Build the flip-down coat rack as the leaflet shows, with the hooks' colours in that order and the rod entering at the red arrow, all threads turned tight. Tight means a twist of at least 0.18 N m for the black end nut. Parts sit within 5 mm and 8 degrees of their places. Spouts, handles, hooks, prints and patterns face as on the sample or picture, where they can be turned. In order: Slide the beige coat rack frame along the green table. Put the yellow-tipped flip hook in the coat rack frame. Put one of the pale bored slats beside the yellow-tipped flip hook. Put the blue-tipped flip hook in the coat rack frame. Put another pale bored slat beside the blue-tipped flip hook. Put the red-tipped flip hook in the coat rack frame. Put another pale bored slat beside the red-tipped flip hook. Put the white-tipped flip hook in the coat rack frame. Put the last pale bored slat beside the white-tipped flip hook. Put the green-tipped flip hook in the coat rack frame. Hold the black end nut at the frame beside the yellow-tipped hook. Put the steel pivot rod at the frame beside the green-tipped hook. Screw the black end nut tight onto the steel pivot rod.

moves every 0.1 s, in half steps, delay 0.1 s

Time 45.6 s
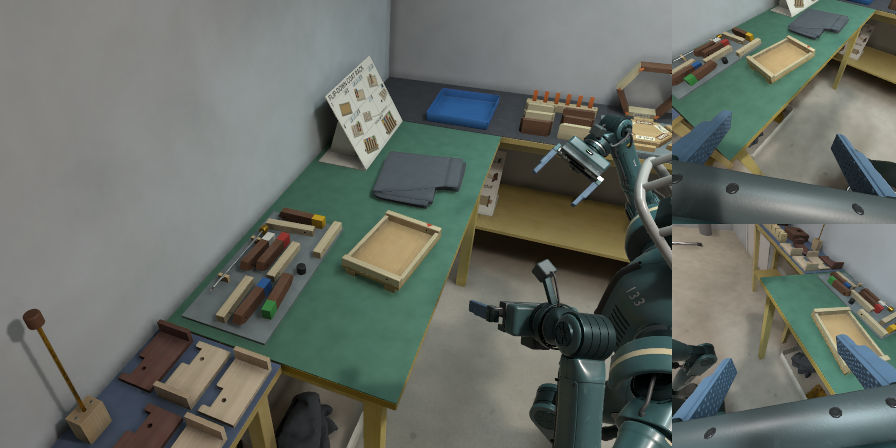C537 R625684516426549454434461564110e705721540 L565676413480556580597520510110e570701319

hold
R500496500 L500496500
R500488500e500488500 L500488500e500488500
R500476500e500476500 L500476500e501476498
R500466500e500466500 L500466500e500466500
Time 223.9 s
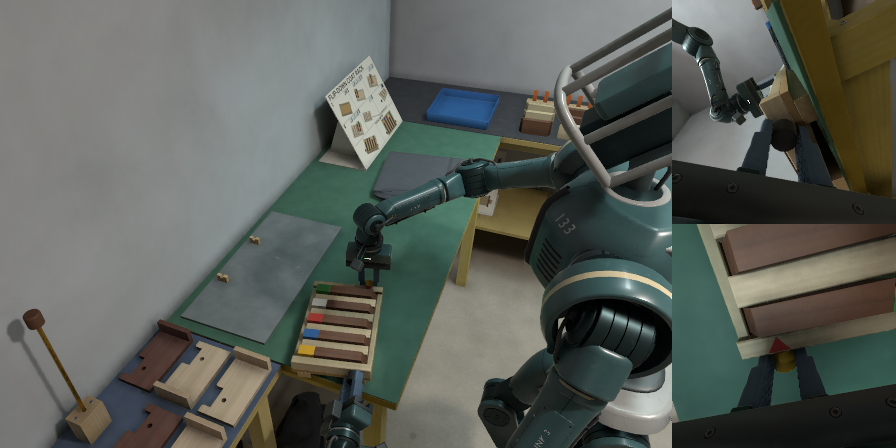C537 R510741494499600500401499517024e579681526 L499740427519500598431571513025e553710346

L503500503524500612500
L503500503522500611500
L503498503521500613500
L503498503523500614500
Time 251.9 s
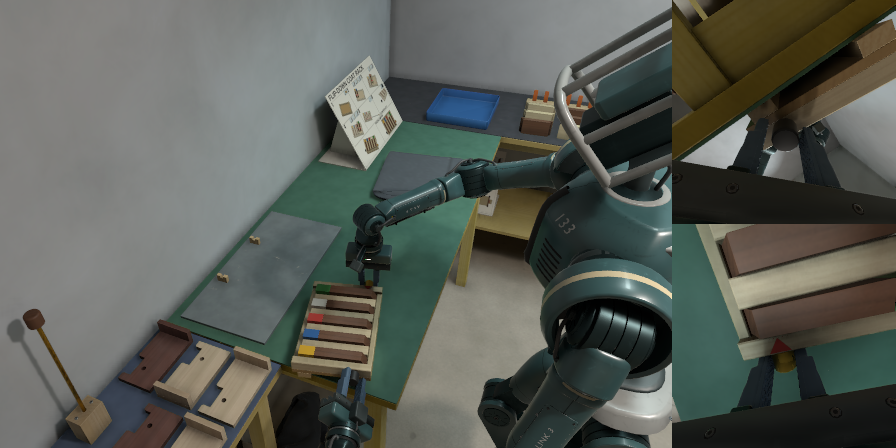C537 R510741493499600500401499517024e578680526 L499740427519499598424437514035e556714352

L498498499476500388500
L500500500479500387500
L500500500479500387500
L498500499479500387500
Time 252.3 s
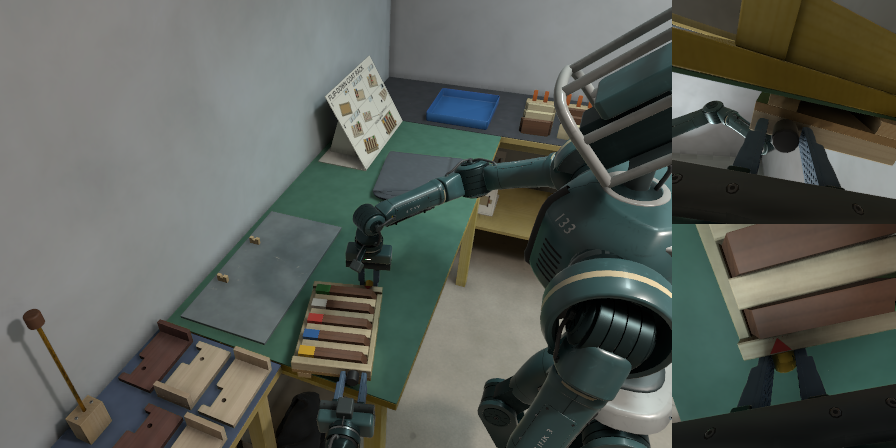C537 R510741493499600500401499517024e578680526 L499740428518500598403517518035e555712349

L500500500479500387500
L500500500479500387500e493494490
L500500500479500387500
L500500500479500387500
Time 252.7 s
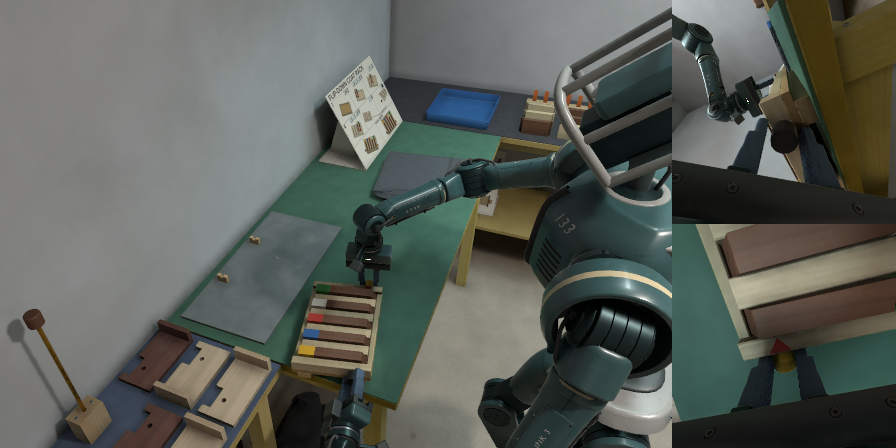C537 R510741493499600500401499517024e578680526 L499740428518500598450586509035e553710346

L500500500479500396500
L500498500488500435500
hold
hold
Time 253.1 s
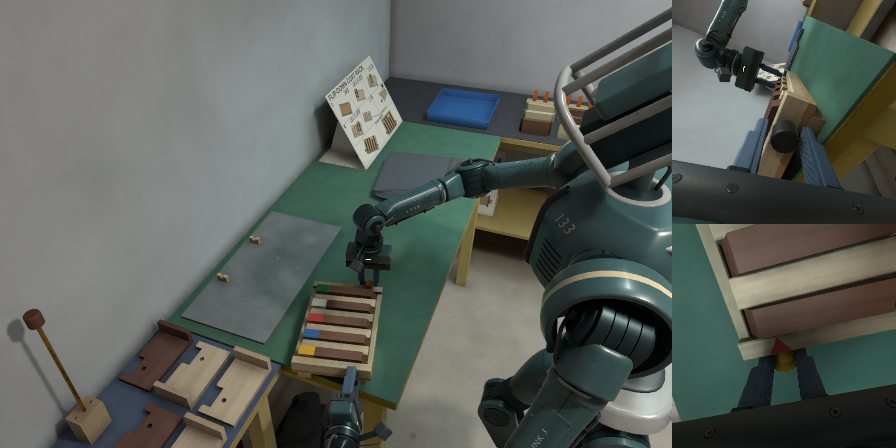C537 R510741493499600500401499517024e578680526 L499740427518500598517598497035e551708344

L500500500500500500500
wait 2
L500500500510500546465
L502500501517500593500e512514517
L503502499520500610500
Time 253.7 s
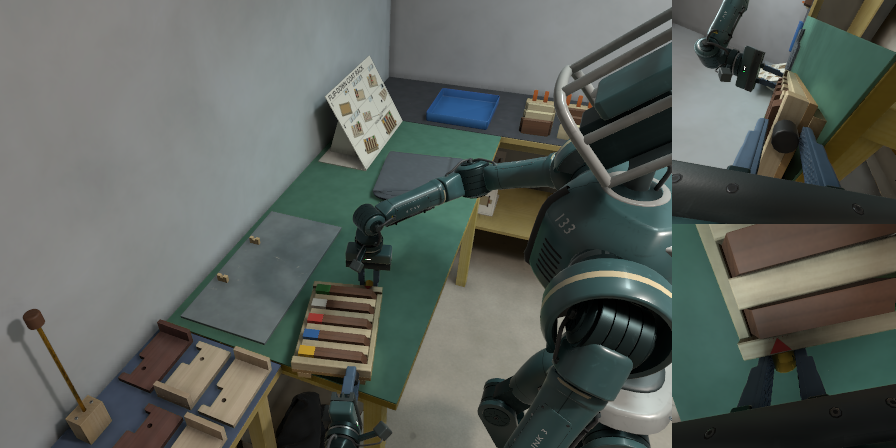C537 R510741493499600500401499517024e578680526 L499740428518500598506600499035e551709344

L501500498522500611500
L500500500522500611500
L500500500522500611500
L500500500521500613500
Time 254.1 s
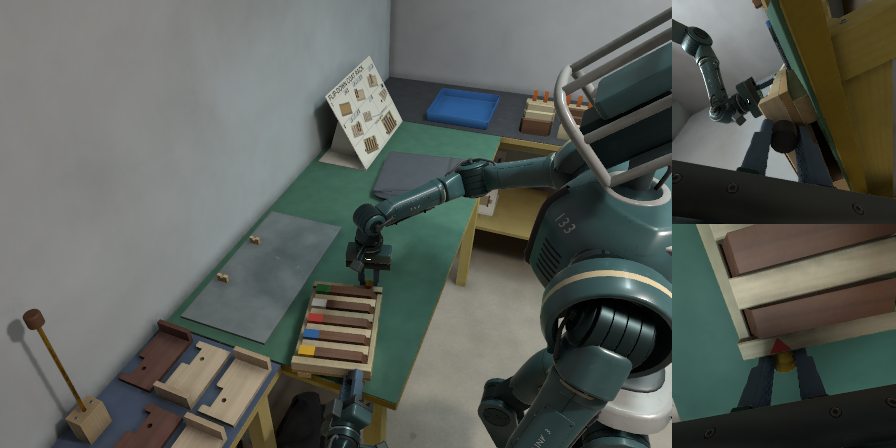C537 R510741493499600500401499517024e578680526 L499740428518499598431571513026e554711348

L503500499521500613500
L503500499520500610500e510510516
L500500500520500610500
L500500500521500613500
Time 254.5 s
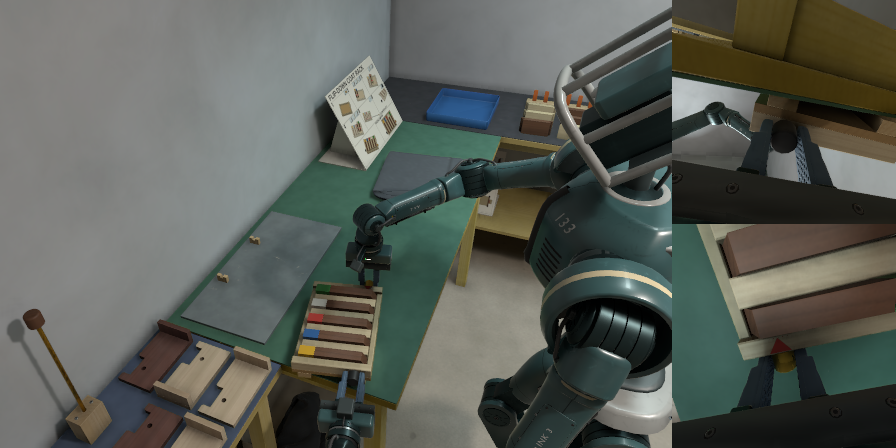C537 R510741493499600500401499517024e578680526 L499740428518499598402494518026e555713351

L500500500521500613500
L500500500520500610500
L500500500520500610500
L502500501521500613500
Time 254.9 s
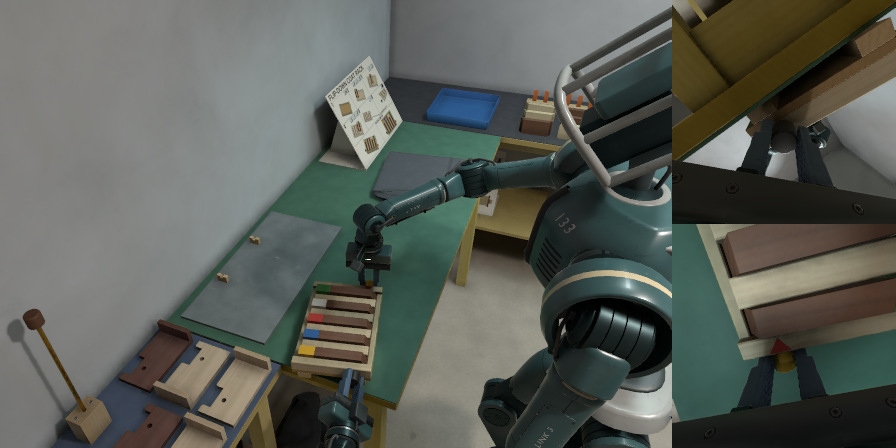C537 R510741493499600500401499517024e578680526 L499740428519500598440421511026e556714353

L502500501521500613500e509508513
L502500501522500611500
L502500501522500611500
L501500498522500611500
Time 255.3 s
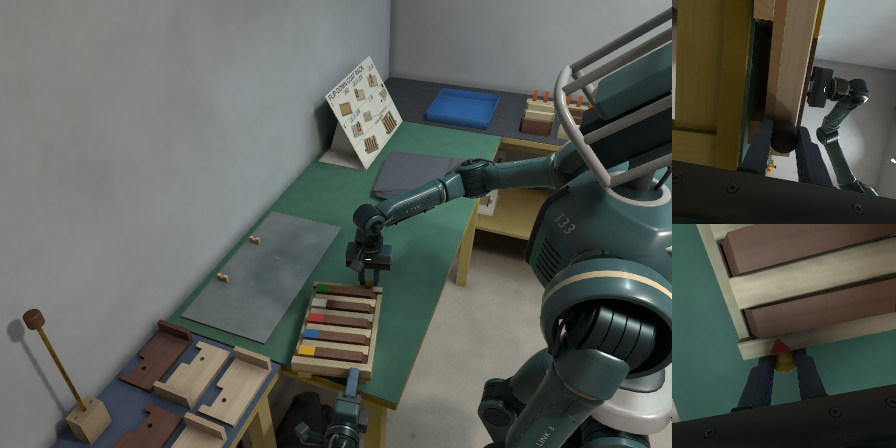C537 R510741493499600500401499517024e578680526 L499740428519500598519402496026e557715356

L501500498522500611500
L502500501522500611500
L502500501522500611500e507506514
L502502501522500611500
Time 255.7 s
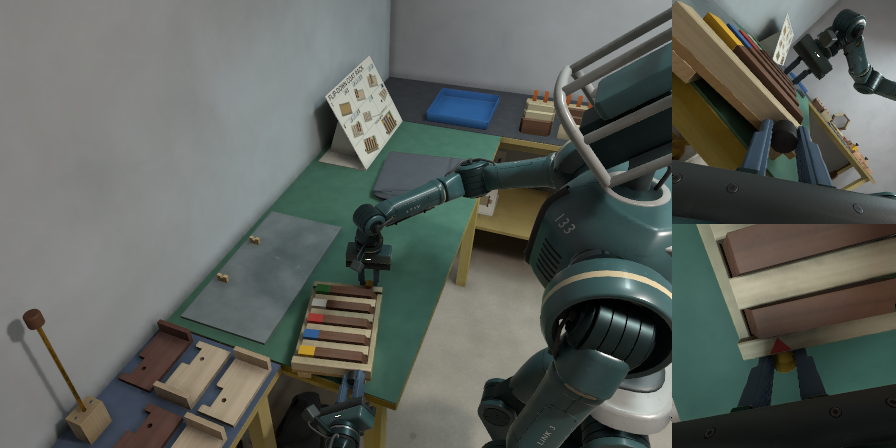C537 R510741493499600500401499517024e578680526 L499740428519501598585450484026e558716357

L502502501522500611500
R500500500498502499500 L502502501522500611500
L502502501522500611500
L502502501522502611500
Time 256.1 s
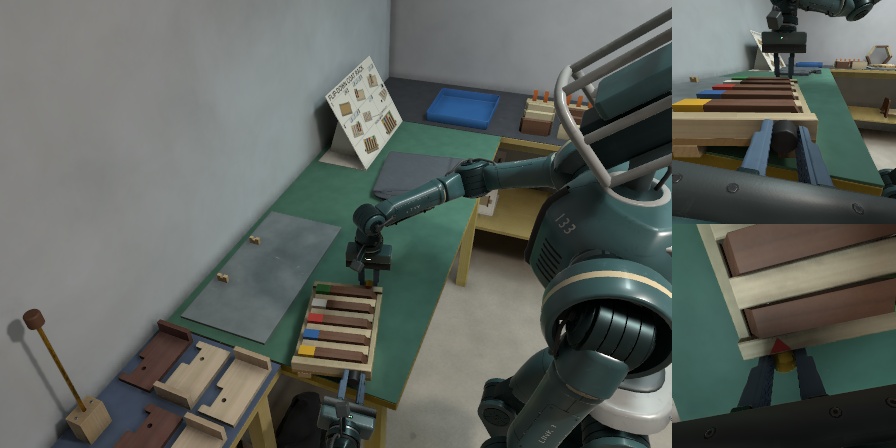C537 R510741493500600500401500517024e578680526 L499740428518501598593532483026e559717359

L500502500521502604500e502502514
L500502500514502566500
hold
L503500499
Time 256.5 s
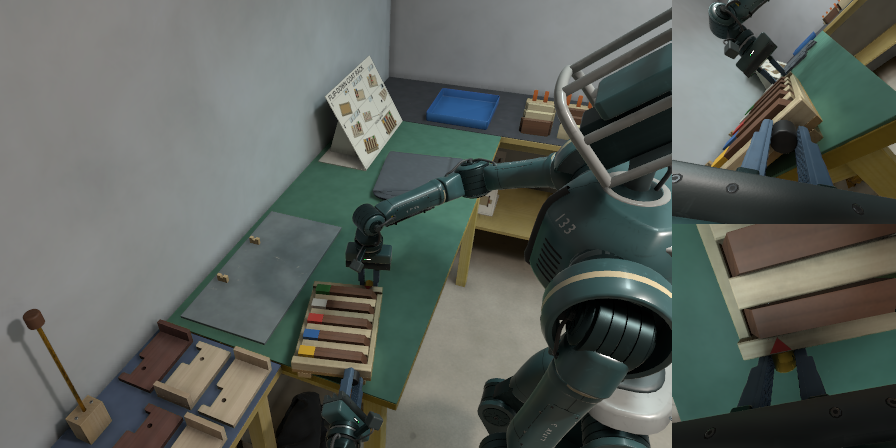C537 R510741493500600500401500517024e578680526 L499740428518500598550586490026e560717361

hold
hold
L502500501500502500510
hold
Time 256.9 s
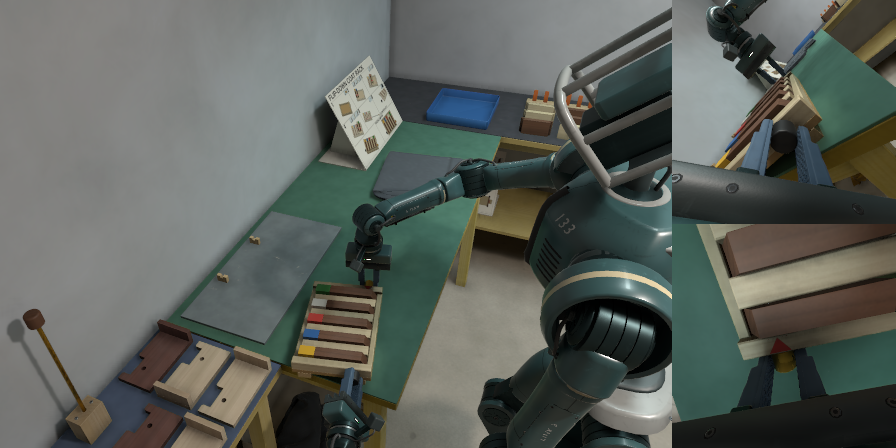C537 R510741493500600500401500517024e578680526 L499740428518500598549586491026e560717361

L500500500
hold
L498500499500500491500
L500500500491500452500
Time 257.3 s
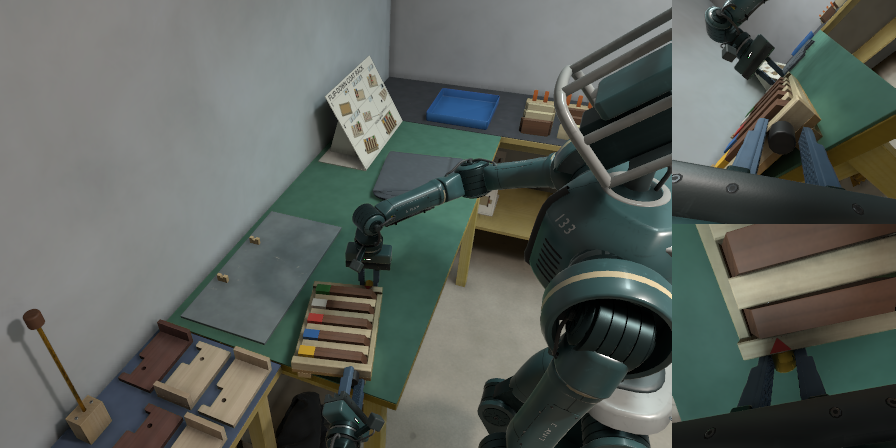C537 R510741493500600500401500517024e578680526 L499740428519501598549587490036e559717361

L500500500483500413500
L500500500480500394500
L500500500478500389500
L498498499478498389500e500498496
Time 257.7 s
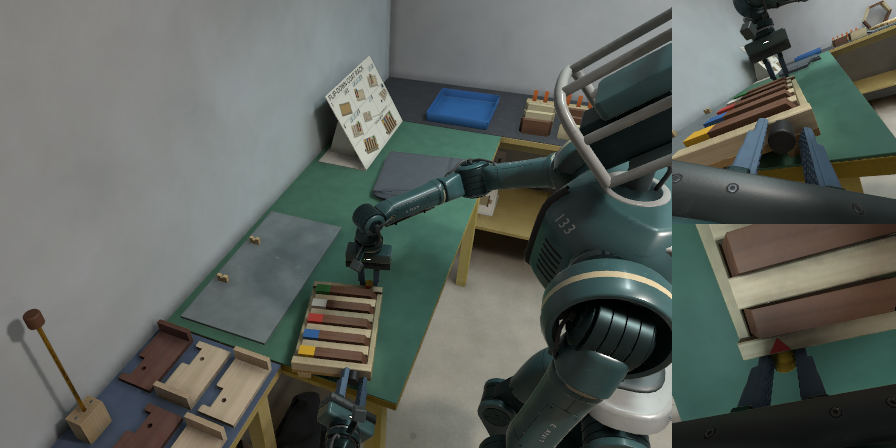C537 R510741493500600500401500517024e578680526 L499740428519500598586547483036e559717359

L500500500478500389500
L502500501479500387500
L500500500478500389500
L500500500478500389500
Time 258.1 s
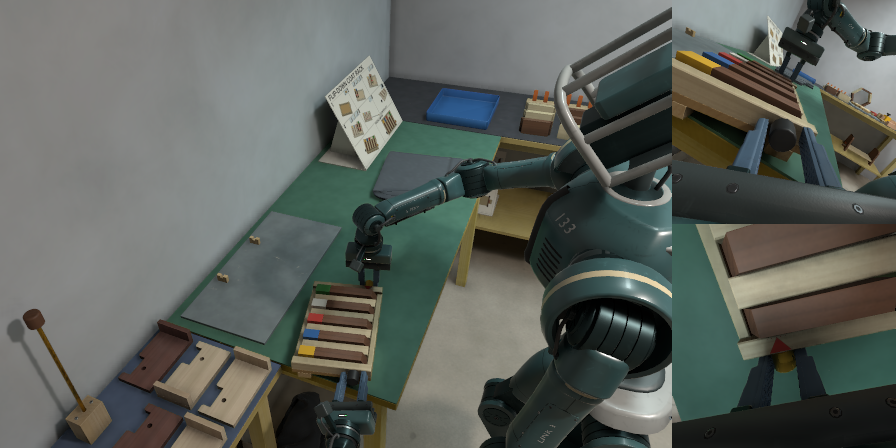C537 R510741493500600500401500517024e578680526 L499740428519500598592465482036e558716358

L498500499478500389500e498500495
L500500500478500389500
L500498500478500389500
L500498500478500389500
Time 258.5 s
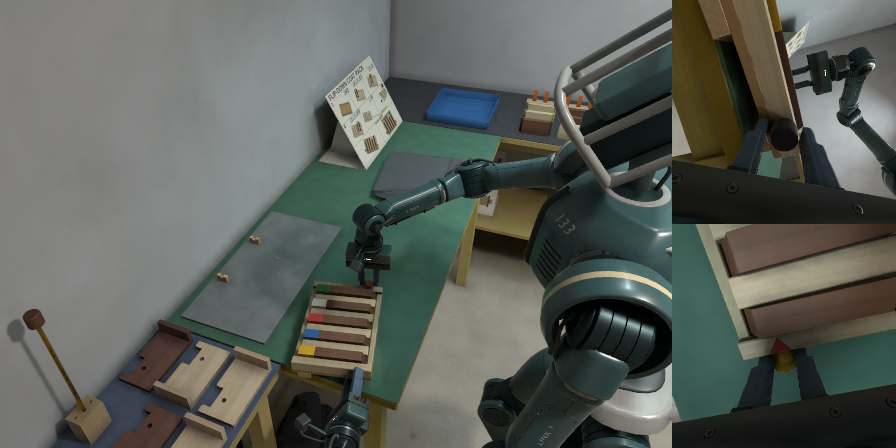C537 R510741493500600500401500517024e578681526 L499740428519500598535406493036e557716356

L500500500478500389500
L500500500478500389500e499496493
L500500500478498389500
L500500500478500389500
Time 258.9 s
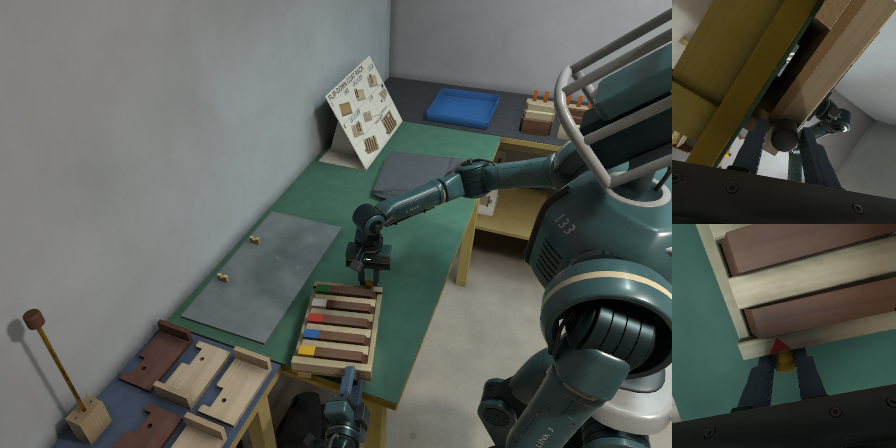C537 R510741493500600500401500517024e578681526 L499740428519500598454412509036e556714354

L498500499479500387500
L498500499478500389500
L500500500478500389500e498496490
L500498500478500389500
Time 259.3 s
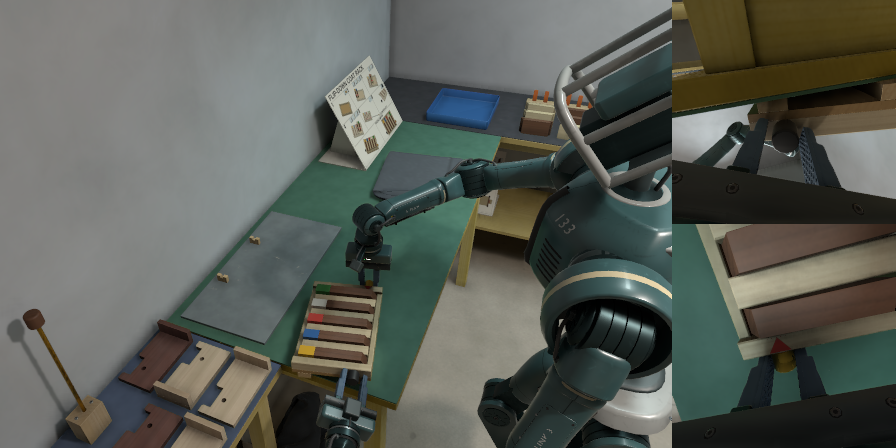C537 R510741493500600500401500517024e578681526 L499740428519500598404477518036e555713351

L500500500478500389500
L498500499478500389500
L500500500481500388500
L500500500480500390500e495492491
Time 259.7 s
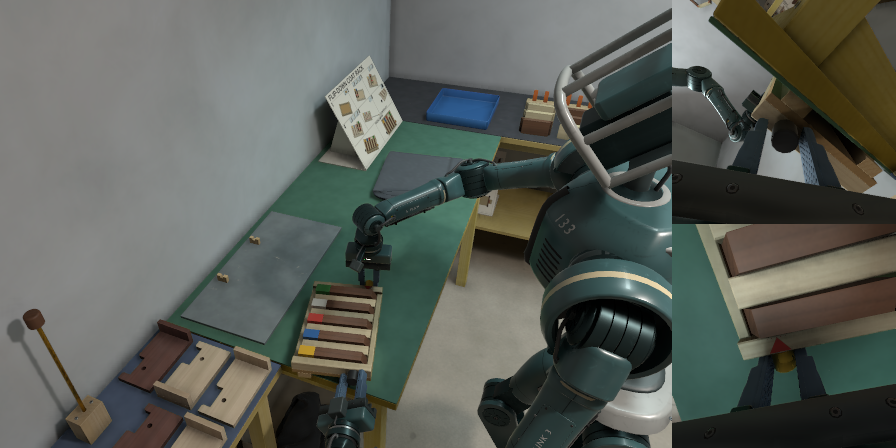C537 R510741493500600500401500517024e578681526 L499740428519500598420558515036e554712348

L500500500478500389500
L500500500478500389500
L500500500479500396500
L500500500488500435500
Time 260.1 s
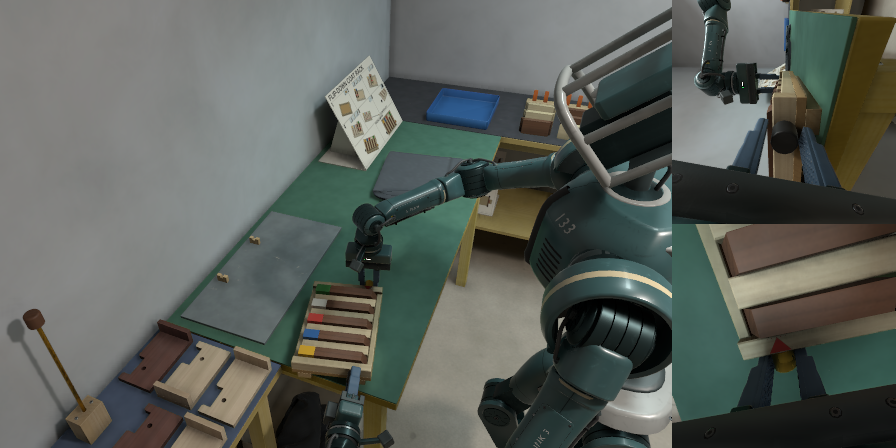C537 R510741493500600500401500517024e578680526 L499740428518500598490599502036e552709345

L500500500496500476500
L500500500
hold
L500500500502500510465
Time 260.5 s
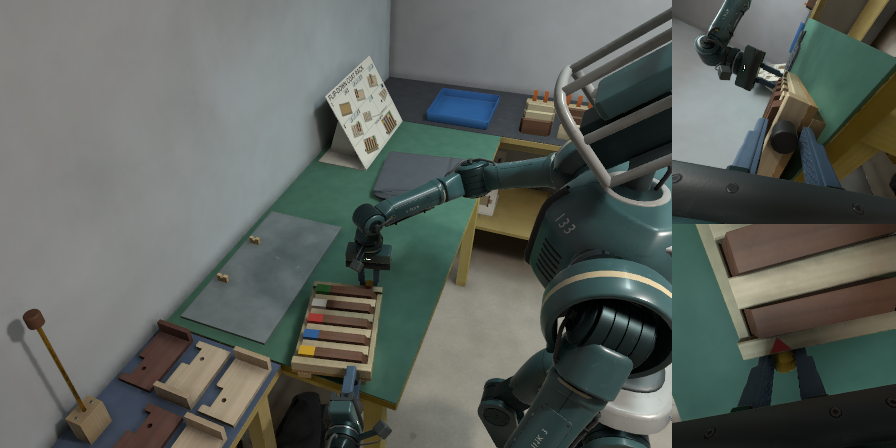C537 R510741493500600500401500517024e578680526 L499740428518500598519598496036e551708344

L500500500509500548500
L502500501517500587500e513512515
L500500500522500607500
L500500500522500611500
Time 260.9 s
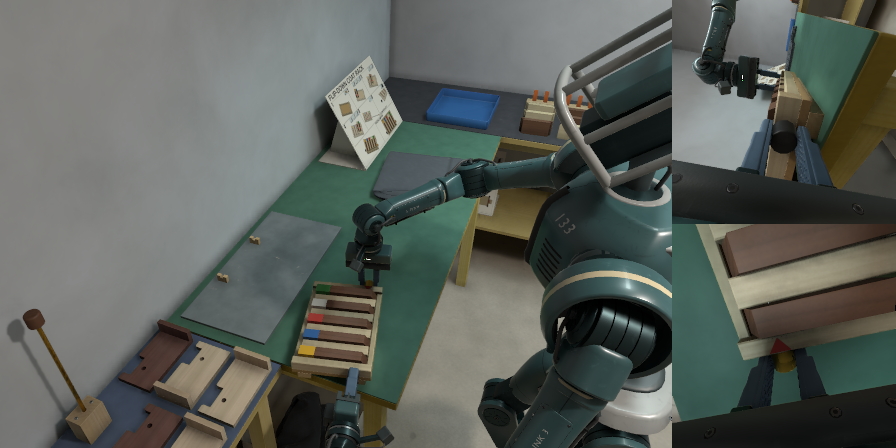C537 R510741493500600500401500517024e578680526 L499740428518500598485599503026e552710345

L500500500522500611500
L502500501522500611500
L502500501522500611500
L502500501522500611500e512512517
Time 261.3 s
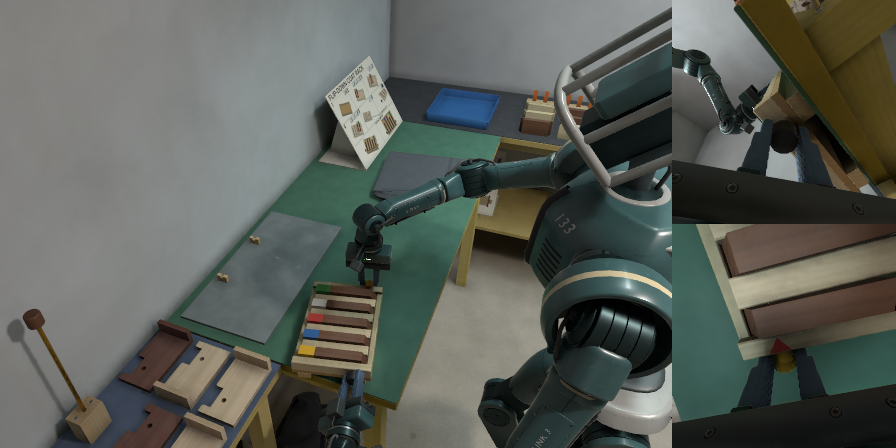C537 R510741493500600500401500517024e578680526 L499740428518500598418554516025e554711348

L502500501522500611500
L502500501522500611500
L502498501522500611500
L502500501522500611500
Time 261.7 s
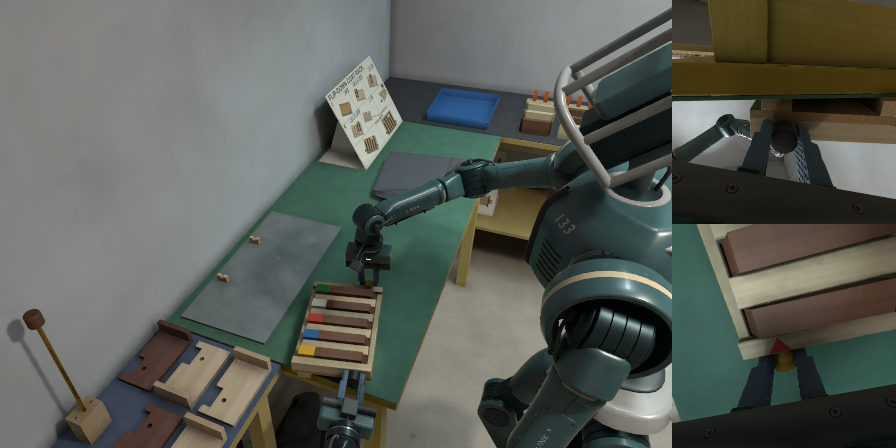C537 R510741493500600500401500517024e578681526 L499740428519500598405473518025e556714351

L502500501521500613500
L502500501522500611500e506506516
L502500501522500611500
L502500501522500611500
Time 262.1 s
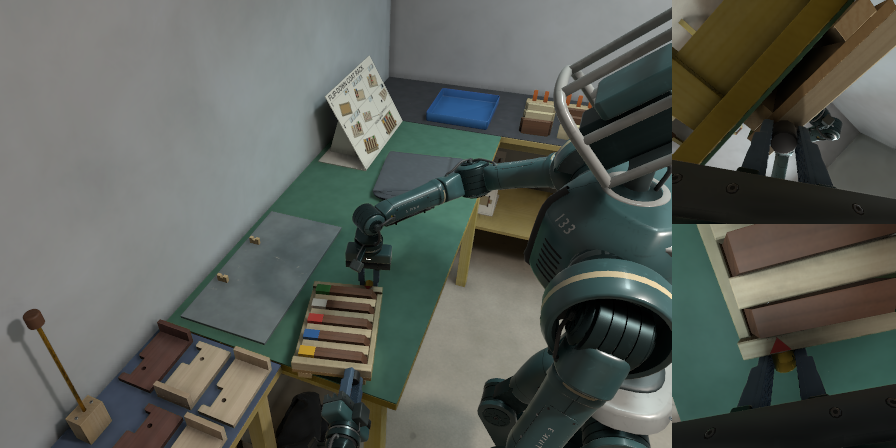C537 R510741493500600500401500517024e578680526 L499740428519500598458410508025e557715354

L503500499522500611500
L503500499522500611500
L502500501522500611500e507506514
L502502501522500611500
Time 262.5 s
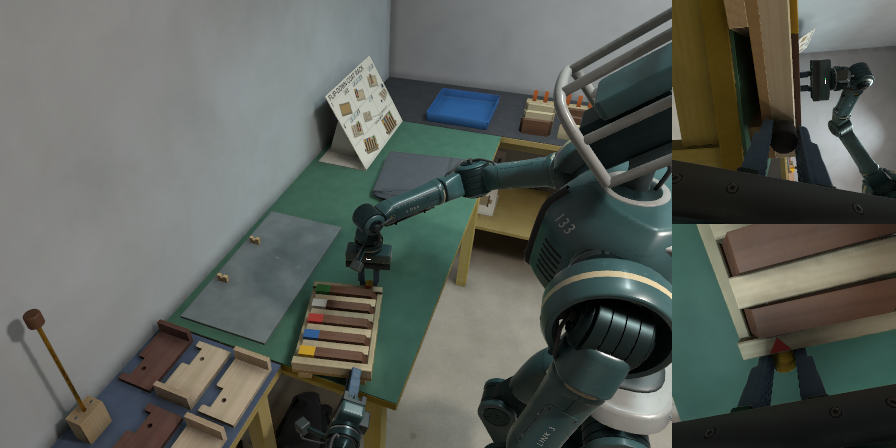C537 R510741493500600500401500516024e578680526 L499740428519500598539408493025e558715356

L502502501522500611500
L502502501522500611500
L502502501522500611500
L502502501522502611500
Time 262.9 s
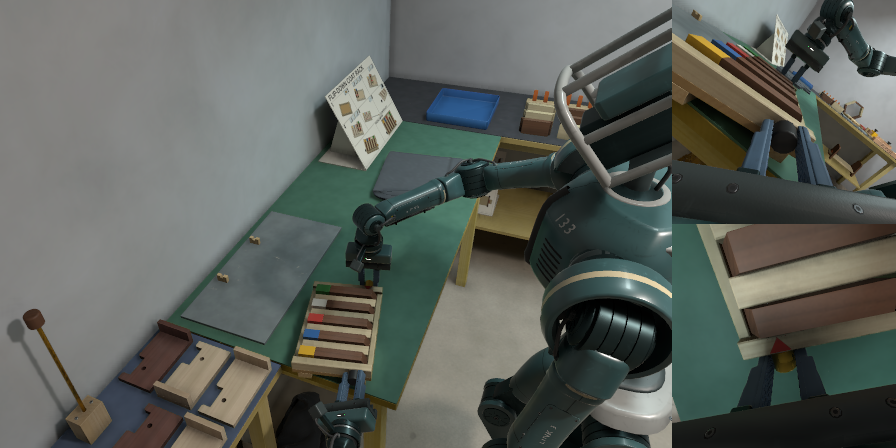C537 R510741493500600500401500516024e578680526 L499740428518501598593469483025e559716358

L502502501522502611500e502504514
L502502501522500611500
L502502501522500611500
L502502501521502604500
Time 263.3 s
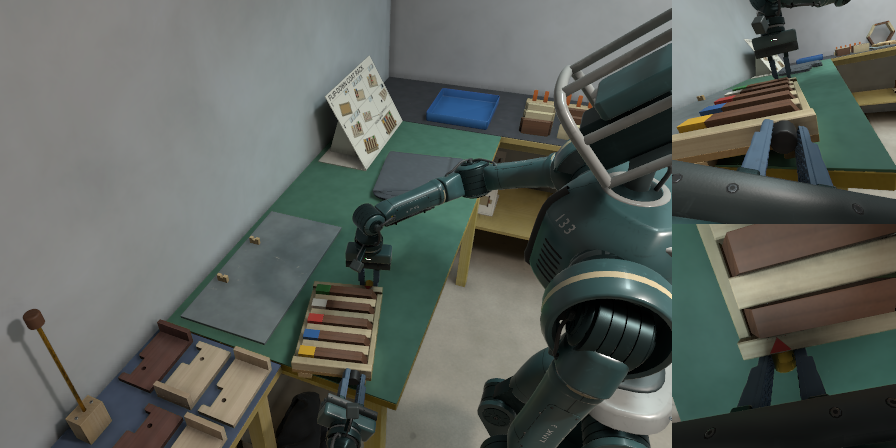C537 R510741493500600500401500517024e578681526 L499740428518501598585551484025e560717360

L500502500512502565500
L500502500504500524500
hold
hold
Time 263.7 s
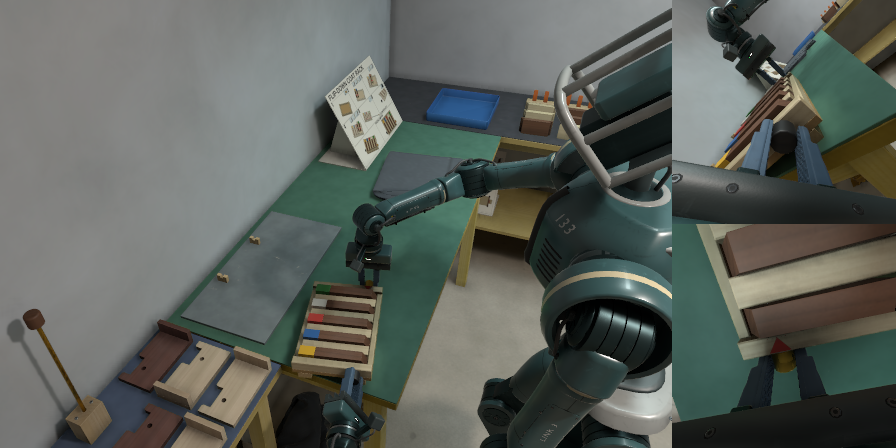C537 R510741493500600500401500517024e578681526 L499740428518500598549587491025e560717361

L500502500501500498510
hold
L500500500
hold
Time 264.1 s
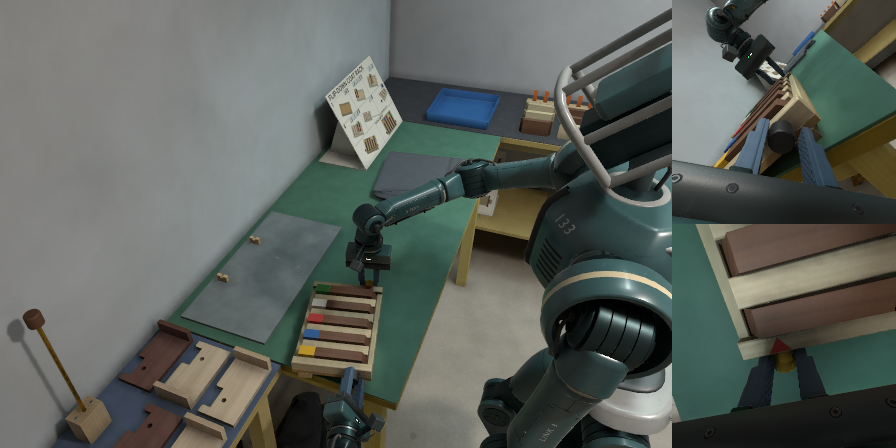C537 R510741493500600500401500517024e578681526 L500741428518500598549587491035e560717361

L500498500497500492500
L500500500490500454500
L500500500483500413500e497498501
L500500500479500392500
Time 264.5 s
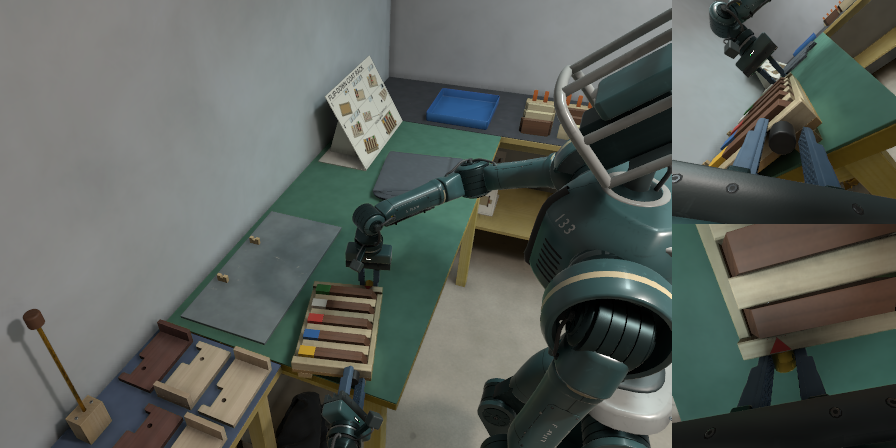C537 R510741493500600500401500517024e578681526 L500740428518500598561578488035e560717360

L500500500478500389500
L498500499478500389500
L498500499481500388500
L500500500479500387500e498500495
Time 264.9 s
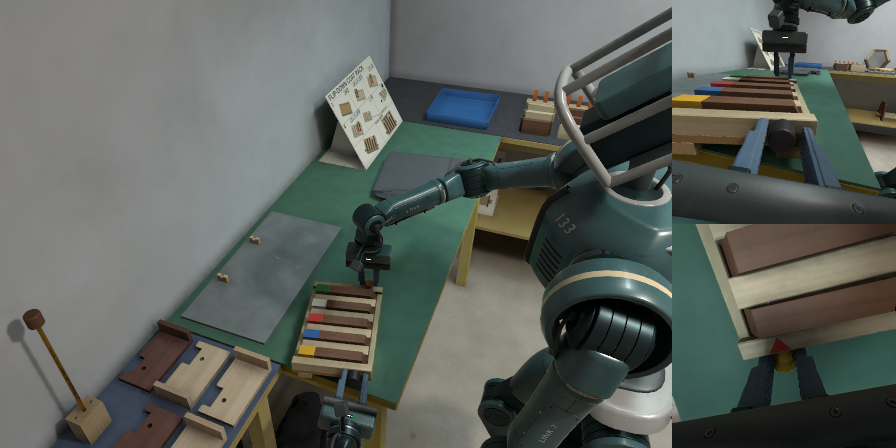C537 R510741493500600500401500517024e578680526 L499740428519501598598507481035e559716359

L500500500478500389500
L502500501478500389500
L500500500478500389500
L500500500478500389500
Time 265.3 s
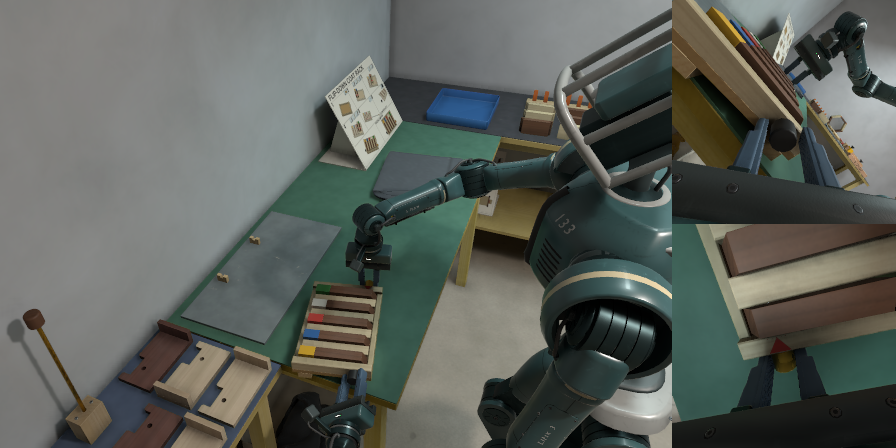C537 R510741493500600500401500517024e578681526 L500740428519500598569429487035e558716357

L500500500478500389500e498496495
L500500500478500389500
L498500499478500389500
L498500499478500389500
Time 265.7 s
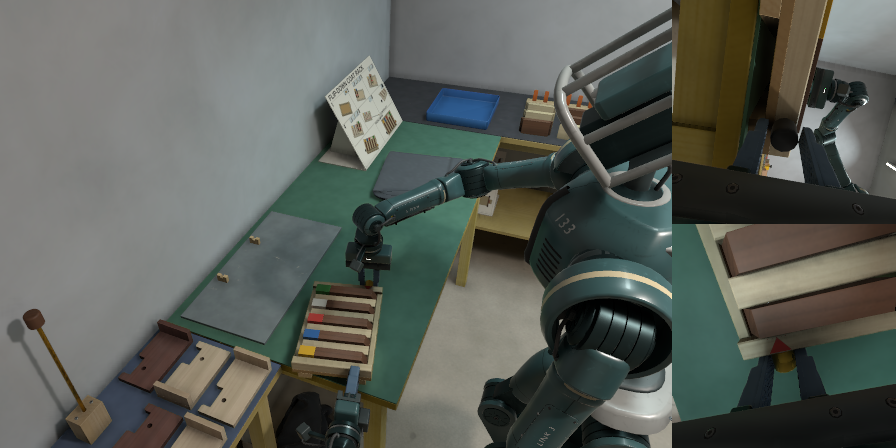C537 R510741493500600500401500517024e578680526 L500740428520500598494400501035e557715355

L500500500478500389500
L500498500478500389500e500498491
L500498500478498389500
L500500500478500389500
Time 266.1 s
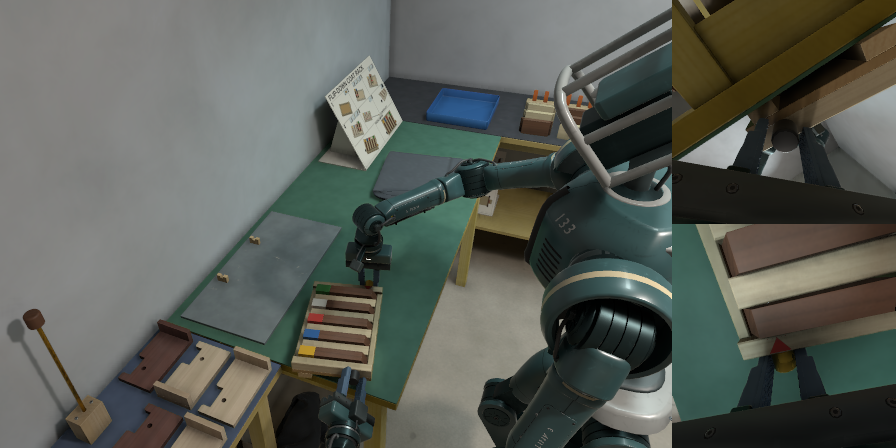C537 R510741493500600500401500517024e578680526 L499740428519500598422439515035e556714353

L500500500478500389500
L498500499478500389500
L500500500479500387500e494494493
L500500500478500389500
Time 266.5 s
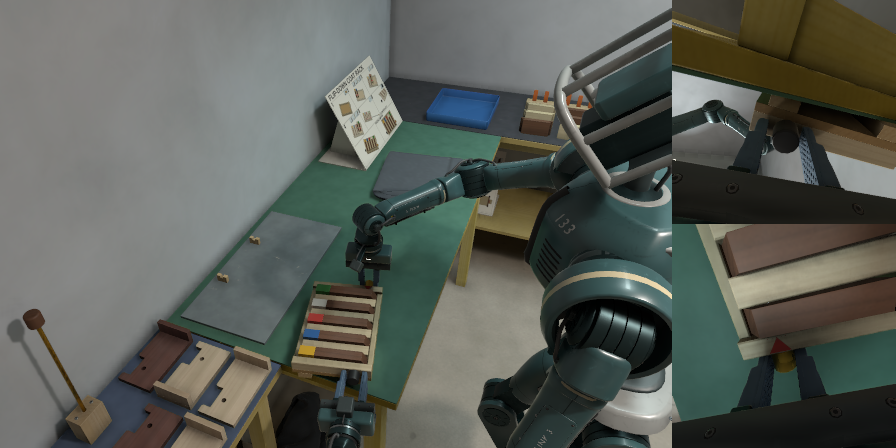C537 R510741493500600500401500517024e578681526 L500740428519500598404519518035e555713349

L500500500480500390500
L500500500480500390500
L500500500478500389500
L500500500478500389500e492492488
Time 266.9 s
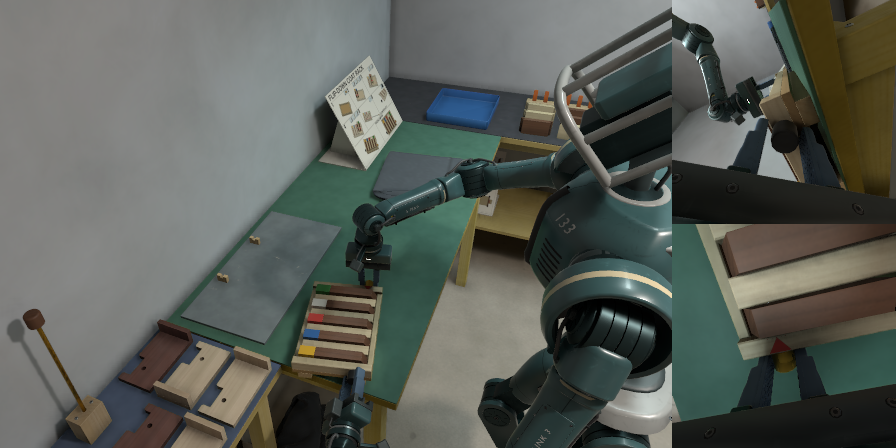C537 R510741493500600500401500517024e578680526 L499740428518500598450586510035e553711347

L498500499479500396500
L500500500488500435500
L500500500496500476500
hold
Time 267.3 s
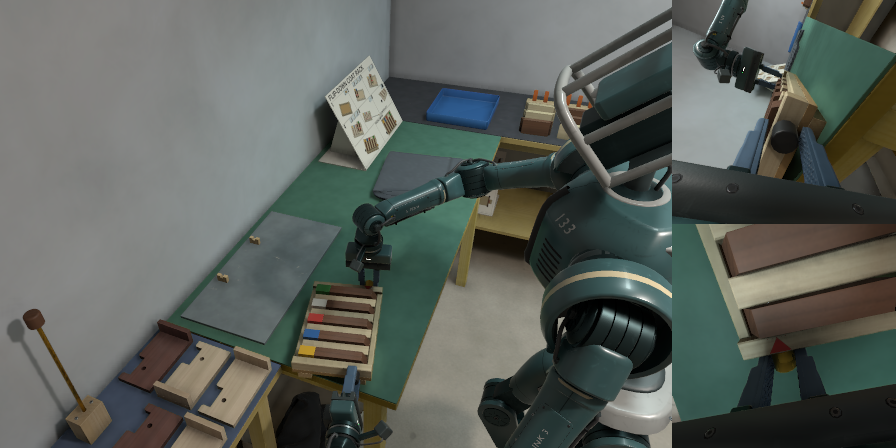C537 R510741493500600500401500517024e578680526 L499740428518500598517598497035e551709345

hold
L500500500510500546465
L500500500519500594500
L502500501522500611500
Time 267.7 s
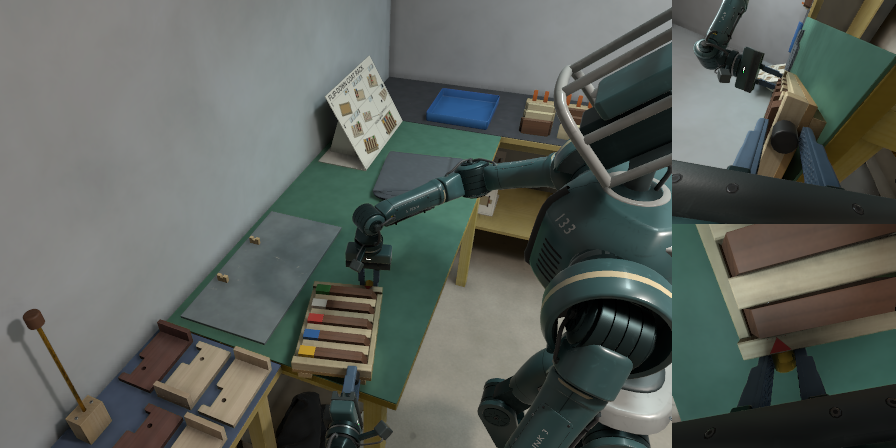C537 R510741493500600500401500517024e578680526 L499740428518500598506600499035e552709345

L502500501522500611500e512512517
L500500500522500611500
L500500500520500610500
L500500500522500611500
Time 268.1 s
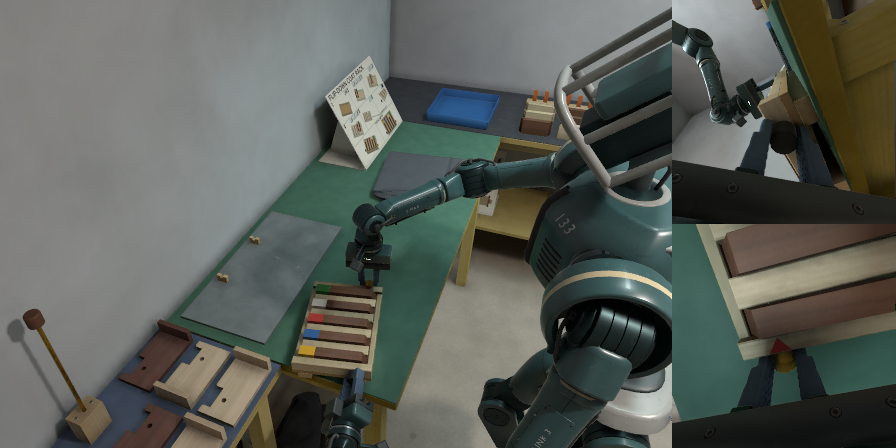C537 R510741493500600500401500517024e578680526 L499740428519499598430571514026e554712348

L502500501522500611500
R500498500 L502498501522500611500e512510517
L502498501522500611500
L502500501522500611500
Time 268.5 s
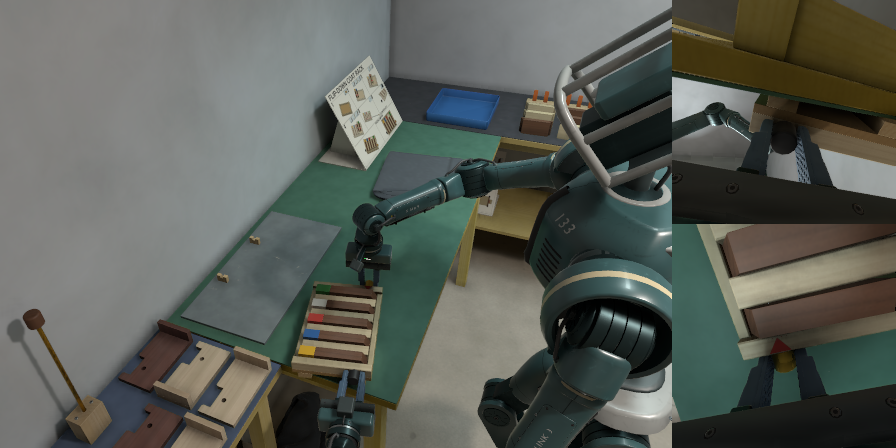C537 R510741493500600499401500517024e578680526 L499740428519500598402494519026e555713351

L502500501524500612500
L502500501524500612500
L502500501522500611500
L503500499522500611500
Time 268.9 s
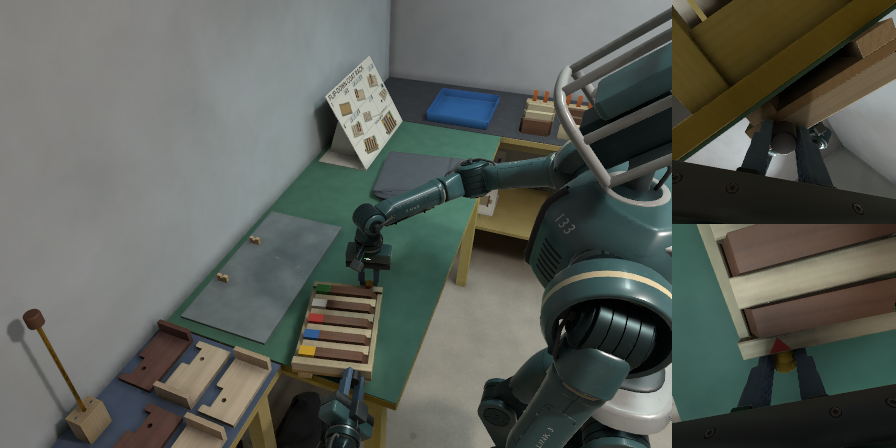C537 R510741493500600500401500517024e578680526 L499740428519500598440421512026e557714353

L503500499522500611500e508506517
L503500499522502611500
L503500499522502611500
L503502499522502611500
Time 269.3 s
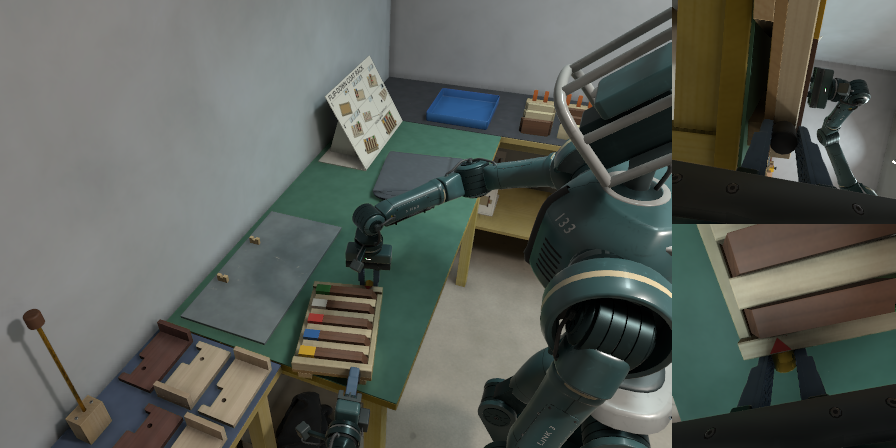C537 R510741493500600500401500516024e578680526 L499740428519501598519402497026e558715356

L503502499522502611500
L503502499522502611500
L502502501522502611500e503506512
L502502501522502611500
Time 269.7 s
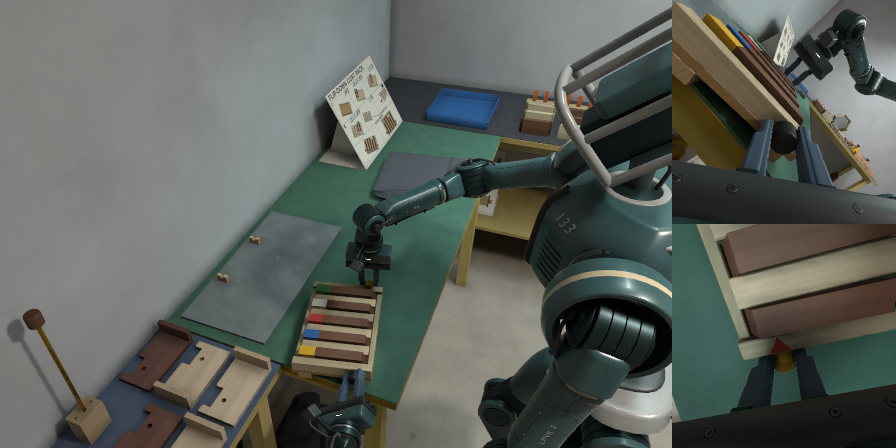C537 R510741493500600500401500517024e578680526 L499740428518501598585450485026e559716357

L502502501522502611500
L502504501522502611500
L502504501520502610500
L502504501520502610500e503502512
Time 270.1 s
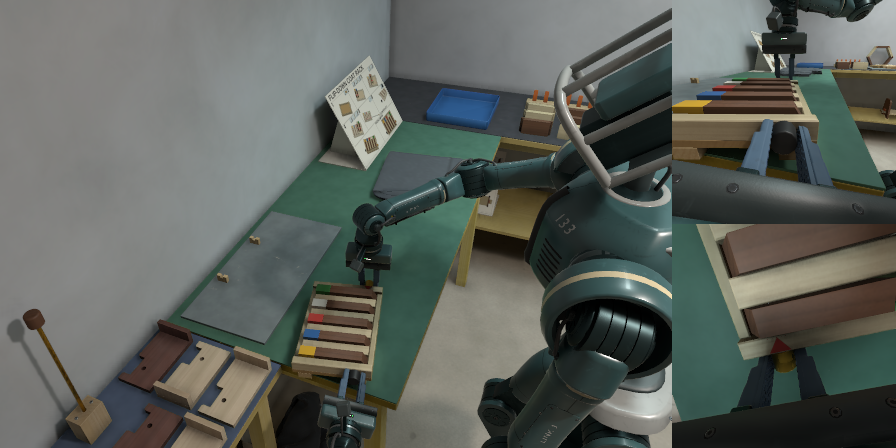C537 R510741493500600500401500517024e578680526 L499740428518500598593532483026e560717359

L502502501519502603500
L502502501511502567500
hold
hold
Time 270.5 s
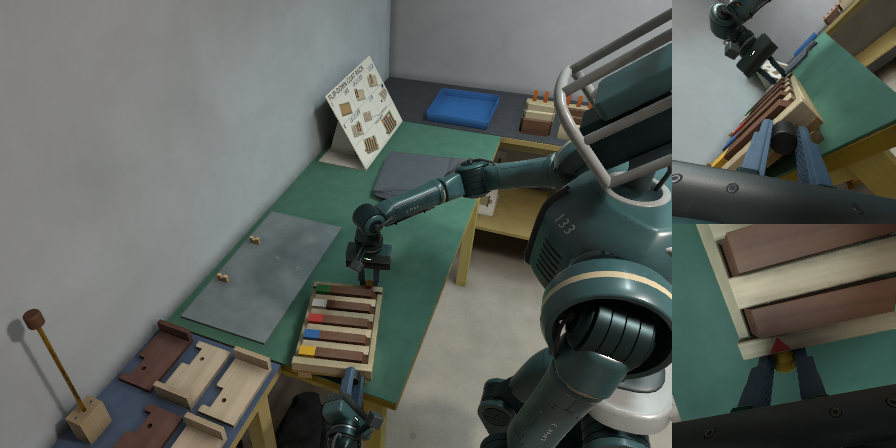C537 R510741493500600500401500517024e578681526 L499740428518500598551586491026e560717361

hold
L500502500498502499510
R498498499499502502500
hold
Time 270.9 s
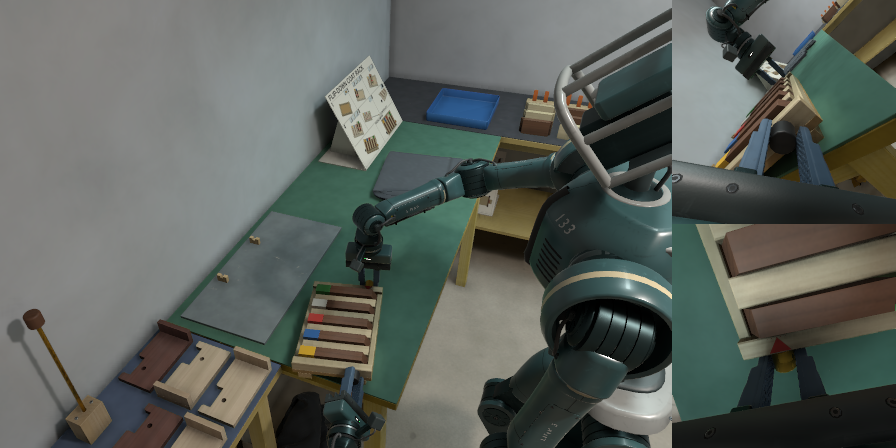C537 R510741493500600500401500517024e578681526 L500740428518500598549586491033e560717361

R500500500 L501498498500500500500
L501500498496500476500
L500500500488500431500
L499500502480500399500
